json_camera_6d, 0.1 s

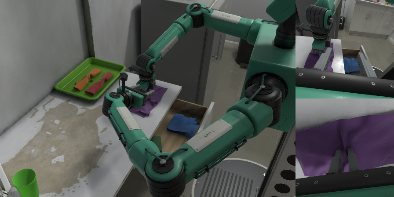R -8 -2 1496, 0 78 63, 48 -55 68, 15. L -13 -34 1218, 54 -28 80, 83 35 -44, 60. Base. Camera 1692, 1 -78 -62
{"right": {"position": [-0.008, -0.002, 1.496], "rotation": [-0.878, -0.299, 0.373, 0.478, -0.550, 0.685], "gripper": 0.015}, "left": {"position": [-0.013, -0.034, 1.218], "rotation": [0.155, -0.897, -0.415, 0.830, 0.346, -0.437], "gripper": 0.060}, "base": [0.000, 0.000, 0.000]}

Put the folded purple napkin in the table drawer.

{"right": {"position": [-0.008, -0.002, 1.496], "rotation": [-0.878, -0.298, 0.374, 0.478, -0.550, 0.685], "gripper": 0.011}, "left": {"position": [-0.008, -0.038, 1.225], "rotation": [0.121, -0.867, -0.483, 0.810, 0.367, -0.457], "gripper": 0.060}, "base": [0.000, 0.000, 0.000]}
